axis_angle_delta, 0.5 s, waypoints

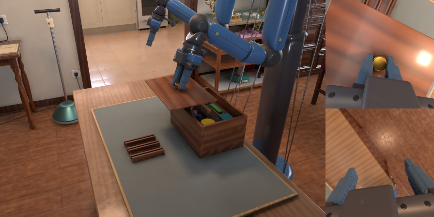R 471 -342 986, 32 -10 -94, -31 -95 0, 94. L 470 245 988, 37 16 -92, 41 -91 0, 27. Base. Camera 726 1176 1436, -18 -85 -50, -98 21 -2

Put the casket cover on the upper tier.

right position: 0.0 0.0 0.0
left position: -8.2 5.4 -1.9; rotation: 0.09 -0.14 0.99 0.9; gripper: 0.0
base: 0.0 0.0 0.0
